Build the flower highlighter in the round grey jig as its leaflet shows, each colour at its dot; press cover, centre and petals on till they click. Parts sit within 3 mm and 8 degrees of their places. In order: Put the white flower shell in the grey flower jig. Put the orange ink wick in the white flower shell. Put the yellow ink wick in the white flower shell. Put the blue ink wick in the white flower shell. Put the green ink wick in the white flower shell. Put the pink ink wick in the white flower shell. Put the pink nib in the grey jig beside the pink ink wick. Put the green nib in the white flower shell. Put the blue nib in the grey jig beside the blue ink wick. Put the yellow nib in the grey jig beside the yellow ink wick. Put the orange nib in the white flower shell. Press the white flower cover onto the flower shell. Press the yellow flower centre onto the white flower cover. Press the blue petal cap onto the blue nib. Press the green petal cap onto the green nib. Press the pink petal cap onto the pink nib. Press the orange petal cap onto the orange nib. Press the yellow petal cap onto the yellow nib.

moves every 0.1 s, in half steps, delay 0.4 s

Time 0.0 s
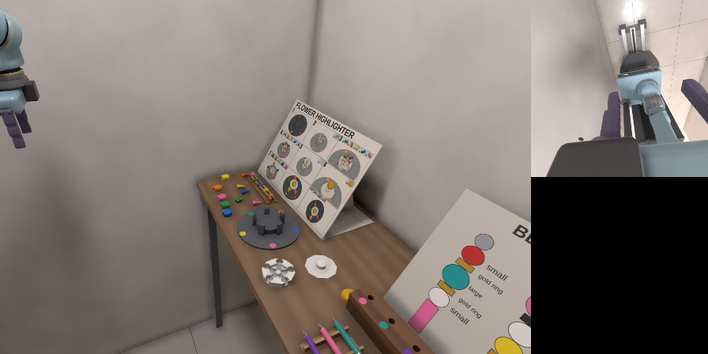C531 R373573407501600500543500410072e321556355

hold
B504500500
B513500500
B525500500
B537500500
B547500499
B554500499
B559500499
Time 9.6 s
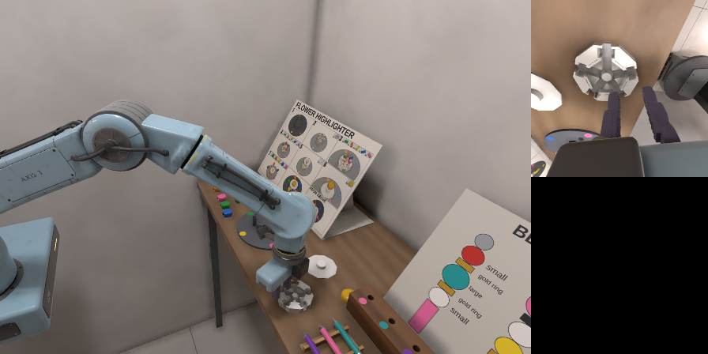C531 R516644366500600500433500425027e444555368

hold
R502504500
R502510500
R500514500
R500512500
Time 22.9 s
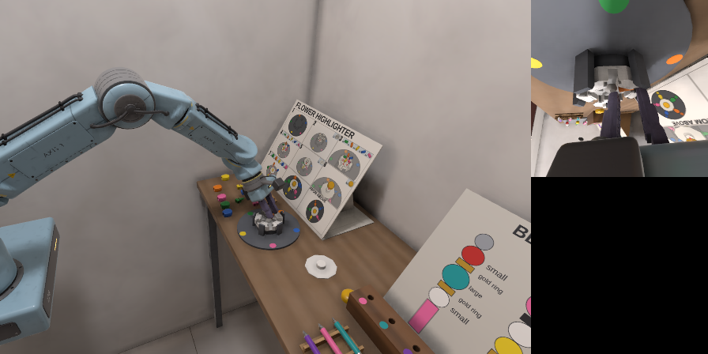C531 R510641428547585475548500588021e433550402

hold
hold
R500500502
R500500502500500500497
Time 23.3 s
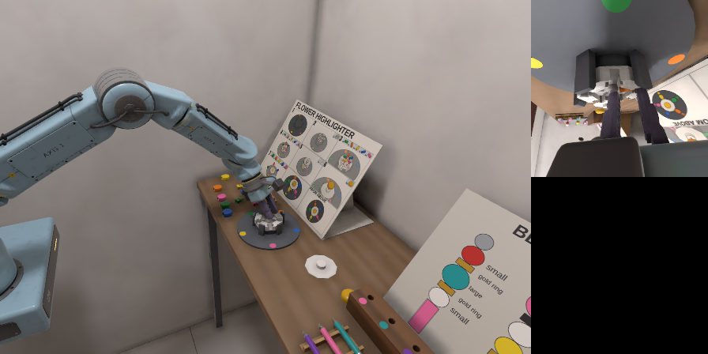C531 R510642427547585475548500588021e433550402

hold
R500500500500500500503
hold
hold
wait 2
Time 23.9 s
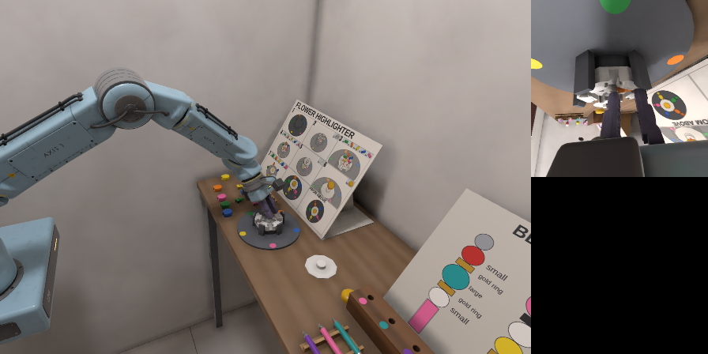C531 R510642428547585475548500588018e433550402

hold
R500498500
R500496498
R500488498
R500480502500502502500
R497476520506508504500
R495480540517514507500
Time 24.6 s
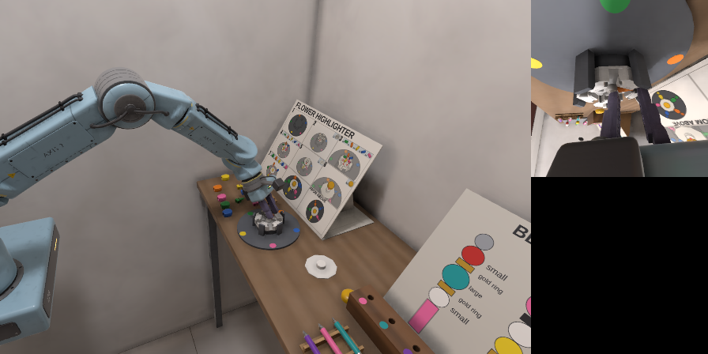C531 R510641428547585475548500588022e433550402

R489488569529526514500
R487498595537538519504
R486506611540544525500
R484510611538546527500
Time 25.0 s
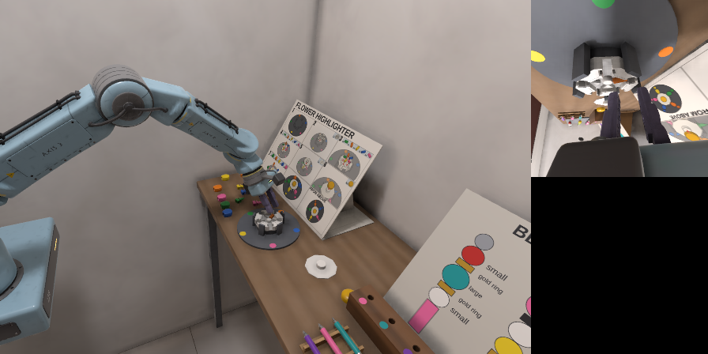C531 R509637432543587477553496585022e432549401

R487520597532542526500
R490528581526534522500
R492524553515522515500
R496512524507510508500
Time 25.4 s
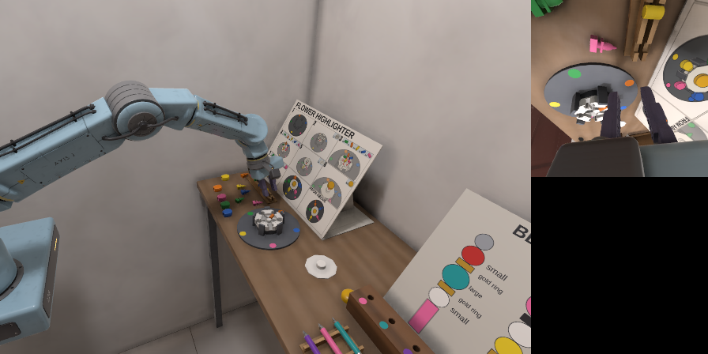C531 R506637454521598494579487560026e436563407

R499504508504504504500
hold
R502500500
hold
